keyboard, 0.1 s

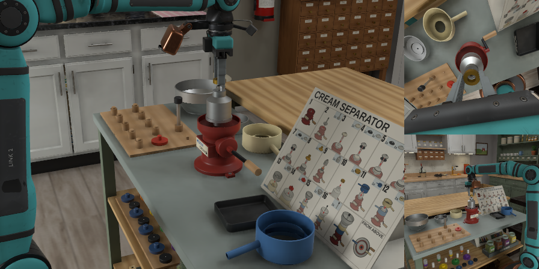R 48 380 1334, 0 100 0, 17 0 -98, 34. Base. Camera 646, 0 38 93, 100 0 0

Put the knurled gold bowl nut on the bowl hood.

> f4 x10
